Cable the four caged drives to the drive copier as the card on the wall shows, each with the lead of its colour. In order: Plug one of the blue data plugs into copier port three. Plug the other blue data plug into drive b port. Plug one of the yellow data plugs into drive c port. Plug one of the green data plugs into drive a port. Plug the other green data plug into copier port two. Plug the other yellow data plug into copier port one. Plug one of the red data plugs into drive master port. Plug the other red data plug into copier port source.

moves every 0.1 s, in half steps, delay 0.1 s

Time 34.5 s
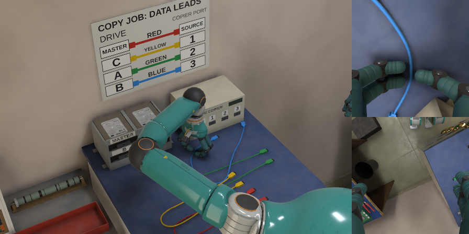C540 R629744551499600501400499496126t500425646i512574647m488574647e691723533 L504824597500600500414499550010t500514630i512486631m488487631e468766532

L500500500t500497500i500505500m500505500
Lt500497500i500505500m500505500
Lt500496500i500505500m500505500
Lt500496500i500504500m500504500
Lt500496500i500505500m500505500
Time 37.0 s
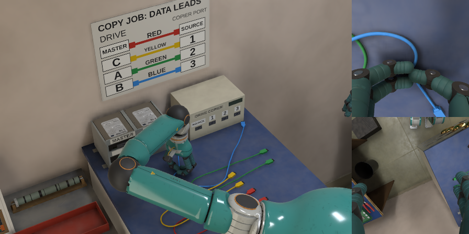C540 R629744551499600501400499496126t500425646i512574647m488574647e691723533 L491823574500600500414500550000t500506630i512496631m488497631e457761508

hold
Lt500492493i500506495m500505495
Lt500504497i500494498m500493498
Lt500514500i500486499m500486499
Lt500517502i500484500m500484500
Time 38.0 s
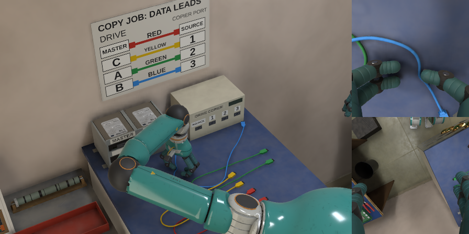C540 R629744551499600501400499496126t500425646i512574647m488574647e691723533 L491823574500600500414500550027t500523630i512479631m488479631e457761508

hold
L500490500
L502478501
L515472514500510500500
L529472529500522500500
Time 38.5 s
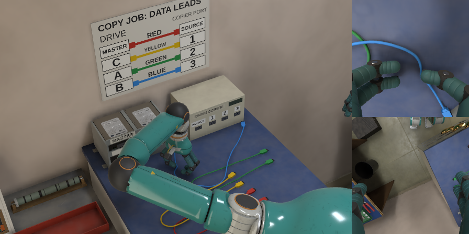C540 R629744551499600501400500496126t500425646i512574647m488574647e691723533 L491821574500600500414500551026t500522630i512479631m488479631e457760508

L546482544500532500500
L559492553500540500500e530506571
L559498553500540500500
L550500546500534500500
L535502532500524500500
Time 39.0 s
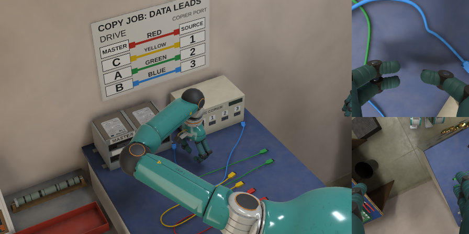C540 R629744551499600501400500496126t500425646i512574647m488574647e691722532 L504817586500600500434500576026t500522630i512479631m488479631e463762523

L525500521500516500500
L513500510500508500500
hold
hold
L508496507501494498500
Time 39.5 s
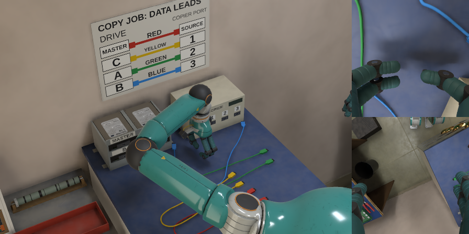C540 R629744551499600501400500496126t500425646i512574647m488574647e691722532 L509817590500600499443500582026t500522630i512479631m488479631e467763529

L518492513501486498500
L535492523501472498500
L549496531503460499500
L563498542503448499500
L577498550503436499500
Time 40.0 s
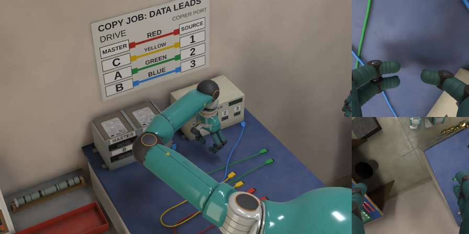C540 R629744551500600501400500496126t500425646i512574647m488574647e691722532 L517816596501600501425500566026t500522630i512479631m488479631e471764535

L586498555504430498500e567496563
L588500556505428499500
L588498556505426499500
L588500556504426500500
L581500559506430501500
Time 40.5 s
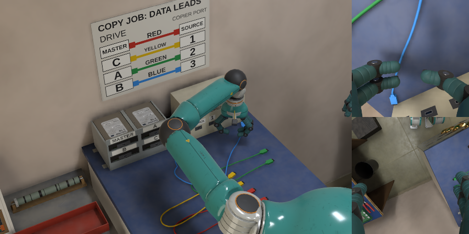C540 R629744551500600501400500496126t500425646i512574647m488574647e691722533 L538815610501600504401500512026t500522630i512479631m488479631e489764551

L572502563506436501500
L539504565504454500500
L506510561502476501500
L488510548502490501500
L487506534
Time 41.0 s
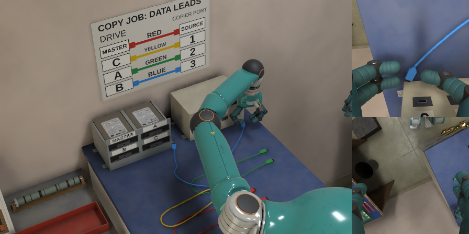C540 R629744551500600501400500496126t500425646i512574647m488574647e691722533 L551817628497600506407499464026t500522630i512479631m488479631e512765561

L490502517503500499500
hold
hold
hold
L501514503t500499500
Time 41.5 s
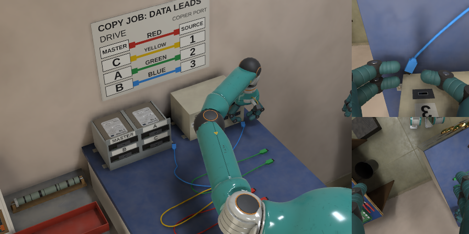C540 R629744551499600501400500496126t500425646i512574647m488574647e691722533 L550817631497600507407500463026t500522630i512479631m488479631e515766562

L501528505t500497499i500502499m500502499
L500532504t500499500i500501500m500501500
L500526504t500498499i500502499
L498522503t500497498i500503499m500503499
L499516502t500496498i500503499
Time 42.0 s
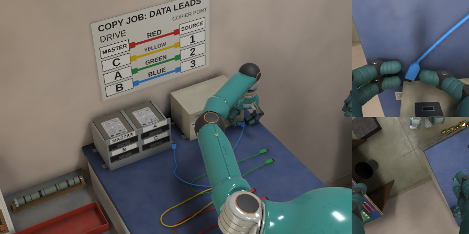C540 R629744551499600501400499496126t500425646i512574647m488574647e691723533 L550823632497600507407500464023t500520629i512480630m488480630e515769563

L499508502t500501501i500500501m500500501
Li500498502m500499501
hold
hold
L498500499i500497503
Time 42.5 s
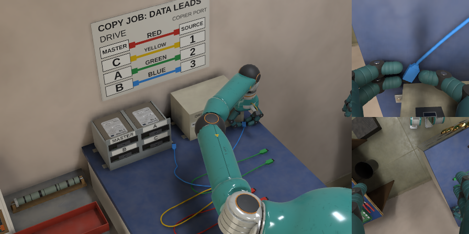C540 R629744551499600501400499496126t500425646i512574647m488574647e691722533 L550824632497600507407500464021t500519629i512482629m488481630e515770563

L498498499t500502501
Li500497503
L501502498i500497502
L501504498t500499500i500497502
L500506500t500499500
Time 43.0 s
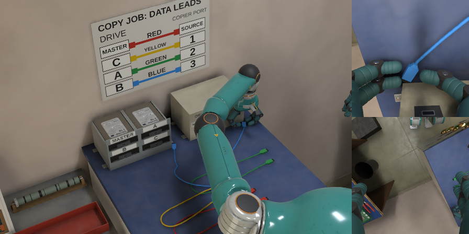C540 R629744551499600501400499496126t500425646i512574647m488574647e691723533 L550824632497600507407500463023t500521630i512481631m488481630e515769563

L500508500
Li500496502
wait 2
L501502498t500501500i500496503
L501498498
L502498497i500496503
hold
L501504498
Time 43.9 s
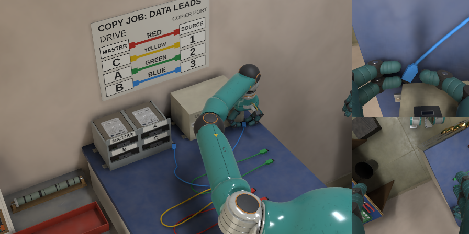C540 R629744551499600501400499496126t500425646i512574647m488574647e691723533 L550824632497600507407500463024t500521630i512479631m488481630e515769563

L500508500
Li500498501
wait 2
Lt500495500i500505500m500505500
L500504500
L500502500i500505500m500505500
Lt500501500i500505500m500500499
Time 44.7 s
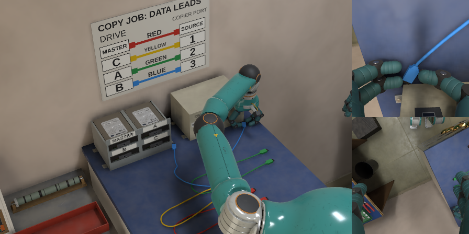C540 R629744551499600501400499496126t500425646i512574647m488574647e691723533 L550824632498600507407500463018t500518630i512482630m488484631e514769563

Li500505501m500499500
L500500500t500502500i500505500
Li500505500
Li500505500
Li500505500
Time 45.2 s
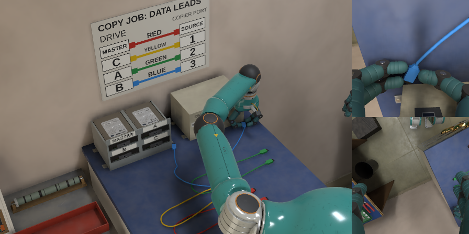C540 R629744551499600501400499496126t500425646i512574647m488574647e691723533 L550824632497600507407500463016t500519630i512489630m488484631e515769563

Li500505500
Lt500498500i500499500m500501500
Lt500493497i500503498m500505498
Lt500487493i500506495m500509496
Lt500485491i500511493m500511494
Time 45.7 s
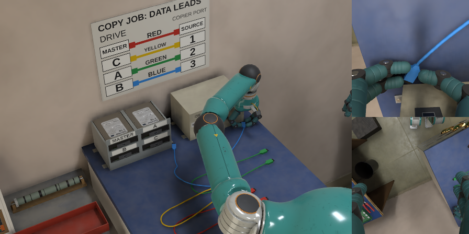C540 R629744551499600501400499496126t500425646i512574647m488574647e691722533 L550824632497600507407500463013t500518630i512492631m488484630e515769563

Lt500487492m500509495
Lt500486492i500514492m500508497
hold
L500498500
L501496498
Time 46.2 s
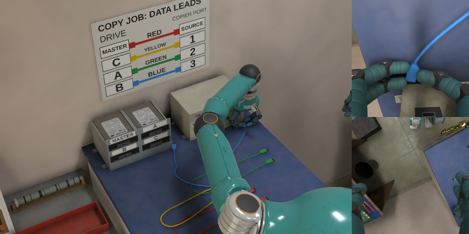C540 R629744551499600501400499496126t500425646i512574647m488574647e691722533 L550824632497600507407500463009t500516629i512491631m488488629e515769563

L502490497
L503486495
L501480491500498500500
L499472486500496500500
L496468484500494500500
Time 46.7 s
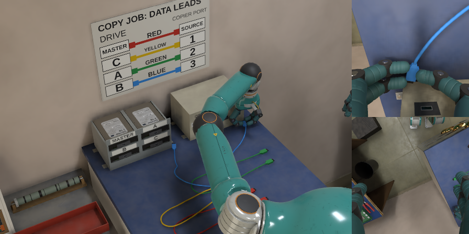C540 R629744551499600501400499496126t500425646i512574647m488574647e691723533 L550821630497600507407500463009t500516630i512491631m488488630e514768562

L490470485499490502500i500515490
L489476487497490501500
L490484489497492501500
L494492494
L497496498500498500500
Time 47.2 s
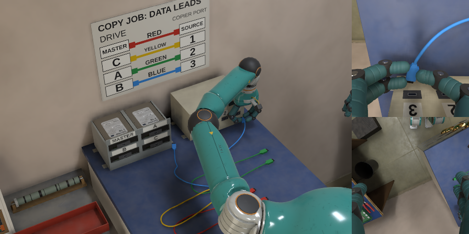C540 R629744551499600501400499496126t500425646i512574647m488574647e691723533 L548814627496600506410499456009t500516630i512491631m488488630e510764561

hold
L500500500
hold
L499500506503498502500
L494500515506492506500m500506497
L492498518506490506500
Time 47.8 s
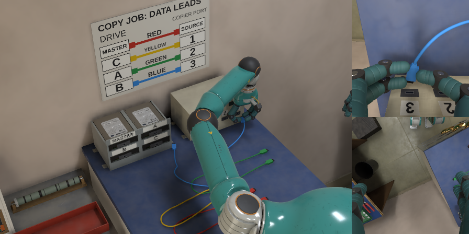C540 R629744551499600501400499496126t500425646i512574647m488574647e691723533 L548813627495600507411499455009t500516630i512491631m488488630e510764561

L493498517
L495500513502498501500
L494500510
L495500509501502503500
L491500511499508502500
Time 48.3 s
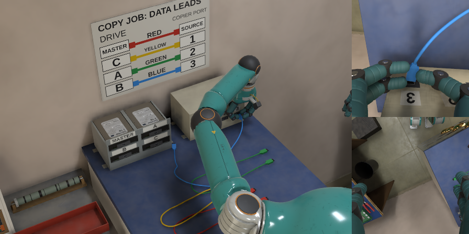C540 R629744551499600501400500496126t500425646i512574647m488574647e691722533 L546813631493599509413498451009t500516630i512491631m488488630e512763561

L489500514502510501500
L488502516503510502500
L485502517504508505500i500516489m500505498
Lt500486491i500513492m500507495
hold
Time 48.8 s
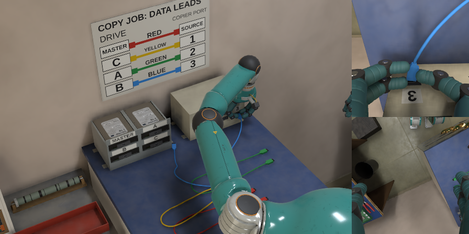C540 R629744550499600501400499496126t500425646i512574647m488574647e691722532 L545813631491599510409496459009t500516630i512491631m488489629e513764561

hold
L488500516
L488500516501498498500t500493496i500507497m500504498
L489500514t500501500i500501500m500501500
L490504508503502499500t500502500i500499500m500498500
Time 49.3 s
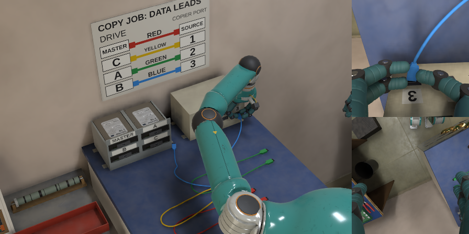C540 R629744550499600501400499496126t500425646i512574647m488574647e691723533 L545813631491599511409496460009t500516630i512491631m488489629e513764561

L495510501504508498500t500503500i500497500m500497500
L497514494502514497500t500504500i500495500m500495501
L503516488500516496500m500495501
L505512487500514496500t500501500i500498500
Lt500499500i500496500m500499501
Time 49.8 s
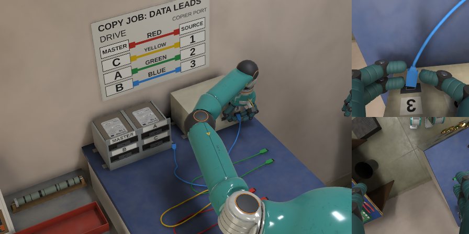C540 R629744551499600501400499496126t500425646i512574647m488574647e691723533 L545816630495599514405499469018t500520630i512487632m488485629e508764560

Lt500498500i500497499
Lt500498500m500499501
hold
L500500500506500501500
L499502497514500504500
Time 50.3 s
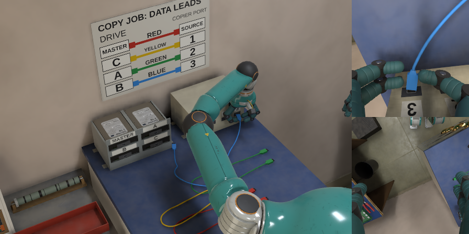C540 R629744551499600501400499496126t500425646i512574647m488574647e691723533 L546816629495599514404500471018t500519630i512484631m488484630e506765560

L499504497514500504500
hold
L500502500502500501500
hold
hold
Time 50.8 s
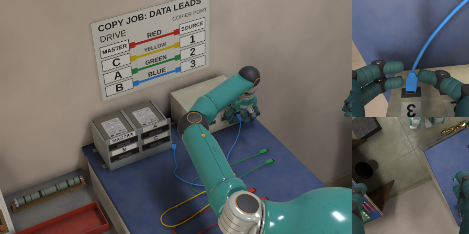C540 R629744551499600501400499496126t500425646i512574647m488574647e691723533 L546817629493597522404500471018t500518630i512484631m488484630e503764558

Lt500494500i500505500m500504501
hold
Li500505500m500505500
Lt500502500i500505500m500505500
Li500505500m500500499
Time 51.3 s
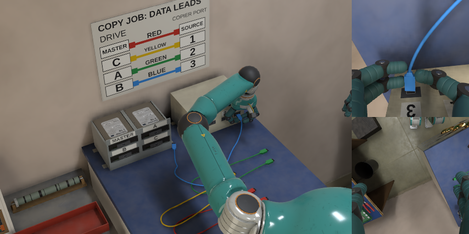C540 R629744551499600501400499496126t500425646i512574647m488574647e691723533 L546817629493597522404500471009t500514630i512488631m488487631e503764558

Li500505500
Li500505500
Lt500496498i500502499m500504499
Lt500490495i500505496m500508497
Lt500485491i500508493m500512494
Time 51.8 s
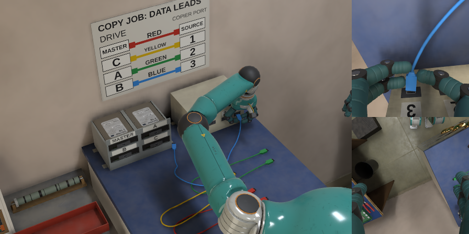C540 R629744551499600501400499496126t500425646i512574647m488574647e691723533 L546817629493597522404500471008t500516630i512494631m488488630e503764558

L500500500498500499500t500485492i500509494m500512494
L502498501494500499500
L505496503486500496500t500488493m500513494
L509492508480500495500
L509492508482500494500i500509495
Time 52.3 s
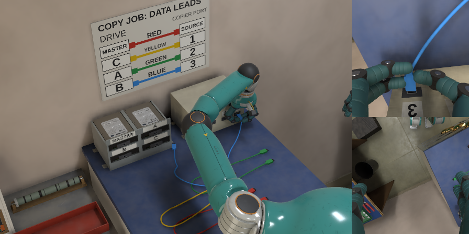C540 R629744551500600501400500496126t500425646i512574647m488574647e691722533 L546816629495599515404500471004t500512628i512495629m488489630e505765559

L507494509490500497500t500487492
L502496513
L499496518
L496498519
L493498519m500512494
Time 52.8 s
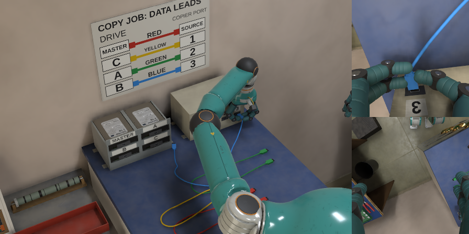C540 R629744551500600501400500496126t500425646i512574647m488574647e691722532 L547816630497600507404499471003t500513629i512495630m488490630e512765561

L492498521
hold
Li500510494
hold
hold
L497500512t500488493i500508495m500510494
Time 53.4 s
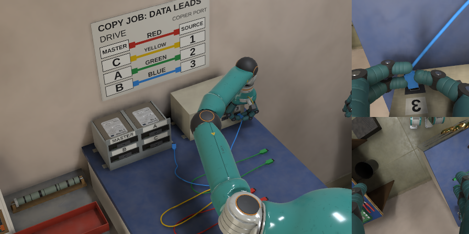C540 R629744550499600501400499496126t500425646i512574647m488574647e691722532 L547815630497600508404499471003t500513629i512494630m488490631e512765562

L499500506t500496497i500499498m500502497
L500500504t500505500i500489501m500493500
L498500503t500508501i500487501m500490500
L498500503t500508501i500488500m500489500
Li500492500m500494500
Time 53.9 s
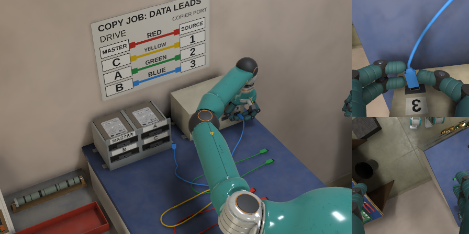C540 R629744551499600501400499496126t500425646i512574647m488574647e691723533 L547815630497600508404500471017t500518629i512484631m488484630e511765561

Lt500502500i500497500
hold
Li500501500
L498500499504500500500t500499500
L498506496520500505500
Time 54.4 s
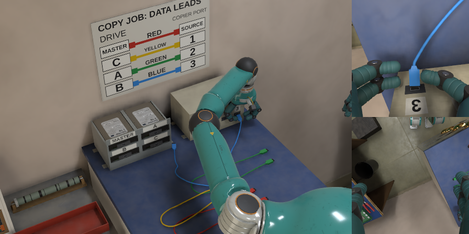C540 R629744551499600501400499496126t500425646i512574647m488574647e691723533 L547815630497600508404500471025t500522630i512479630m488480630e511765561

L496510495537500512500
L497510494540500512500
L500506496525500505500
L501504498
hold
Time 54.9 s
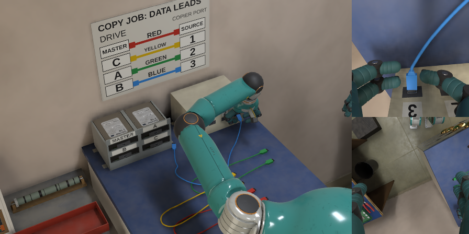C540 R629744551499600501400499496126t500425646i512574647m488574647e691723533 L546817630490594533404500471024t500521630i512480630m488480630e500764557

hold
Lt500495500i500505500m500505500
hold
hold
Lt500497500i500505500m500505500
Lt500497500i500505500m500504500
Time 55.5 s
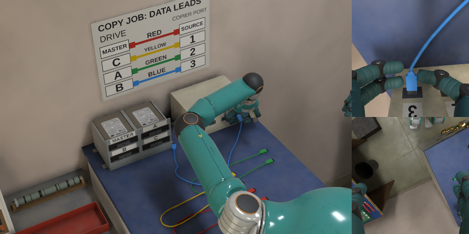C540 R629744551499600501400499496126t500425646i512574647m488574647e691723533 L546817630490594533404500471016t500517630i512484630m488484630e500764557

Li500505500m500504500
Lt500496499i500505500m500505500
Lt500502499i500505500m500499500
Li500505500m500499500
Lt500502500i500505500
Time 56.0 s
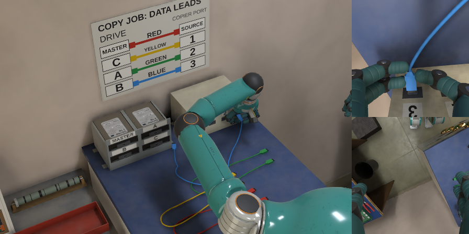C540 R629744551499600501400499496126t500425646i512574647m488574647e691723533 L546817630490594533404500471009t500514630i512490631m488488631e500764557

Li500505500
Li500505500
Li500506500
L500498500494500499500t500494498i500503498m500503499
L502496501481500496500t500489494i500507494m500507496
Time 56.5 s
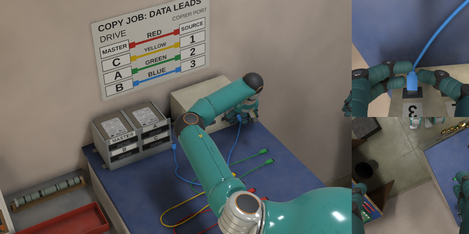C540 R629744551499600501400499496126t500425646i512574647m488574647e691723533 L546817630490594533404500471010t500517630i512495632m488487631e500764557

L507490504467500492500t500484491i500510491m500511494
L510486506460500488500t500485491i500512492m500511494
L508490507473500491500i500511493m500510495
L504494509
L498496515
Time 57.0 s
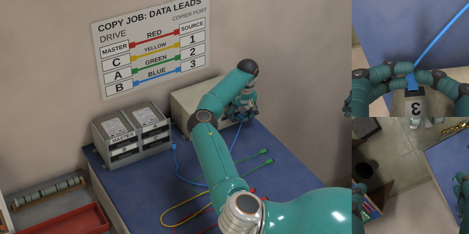C540 R629744551500600501400500496126t500425646i512574647m488574647e691722533 L547816629496599509405499470003t500514629i512497630m488490629e510765561

L494498522m500509495
L492498525
L491498523t500486492
Lm500509495
hold
